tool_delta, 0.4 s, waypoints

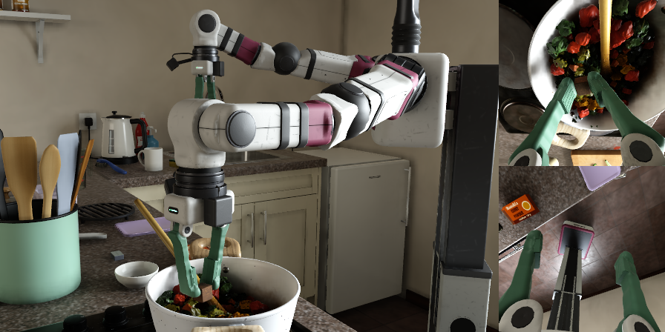R -109 81 1269, 0 100 0, 23 0 97, 100. L -64 268 635, -1 100 -3, 67 3 74, 18. Camera 396, 0 17 99, 100 -1 0

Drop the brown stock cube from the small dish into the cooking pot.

R500500500 L493502506500498500511
